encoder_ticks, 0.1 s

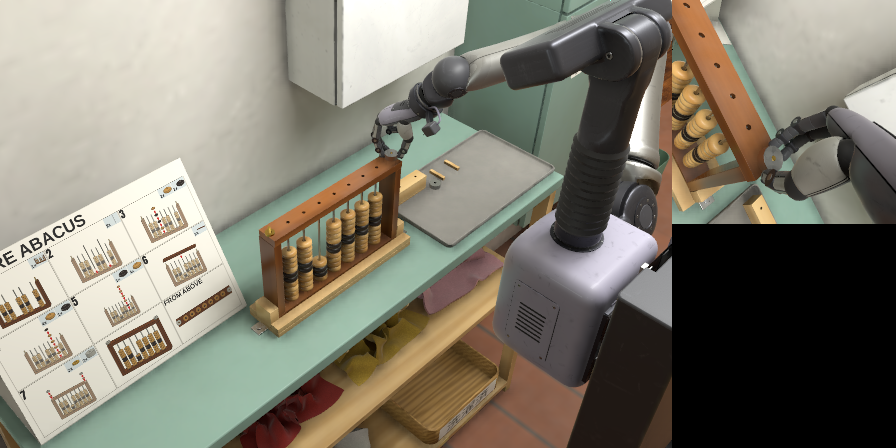R joints 154 45 29 118 -80 -37 39, 490 -130 224, 0 0 -100, 94 33 0, 17, tips 9 24 104, 20 54 106, 5 52 105, -9 36 47. Torso joints 721. Base. Camera -278 762 1086, 54 -52 -66, -70 -71 0
3803,2557,2382,3393,1143,1629,2497,17,9,24,104,20,54,106,5,52,105,-9,36,47,721,0,0,2048

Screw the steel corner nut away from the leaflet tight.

3804,2554,2382,3394,1141,1630,2501,2,11,26,104,20,53,105,5,52,105,-9,36,47,721,0,0,2048
